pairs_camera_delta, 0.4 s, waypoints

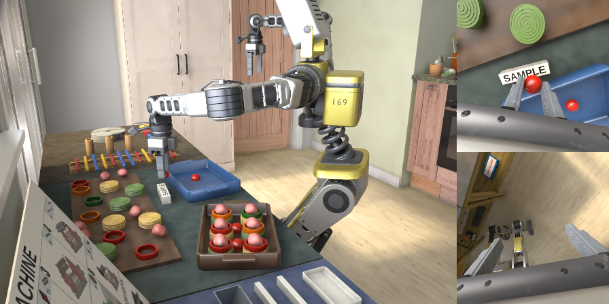R 116 -353 1737, 2 95 30, 38 -29 88, 110. L -199 62 1225, 1 95 30, 17 -30 94, 30. Base. Camera 502, -2 -95 -30

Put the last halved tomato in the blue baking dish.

R: position x=+0 y=+0 z=+0 | L: position x=+93 y=+0 z=+32 rotation rx=+0.1 ry=+0.1 rz=-0.4 grip=-2 | base forward=+0 left=+0 turn_left=+0.0
